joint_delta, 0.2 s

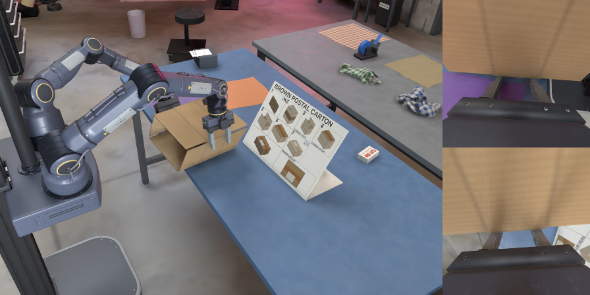R joints -3 56 4 63 -36 67 -73, 616 -206 148, 1 -16 -99, 100 6 0, 60. L joints 33 73 33 64 -13 52 -99, 595 166 17, 4 -67 -75, -100 -6 0, 60. Torso joints 569. Base. Camera -21 -1268 1083, 41 68 -61, 86 -51 1

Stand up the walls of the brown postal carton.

R468506504496469525542500 L499502500498500502500500 B500500500
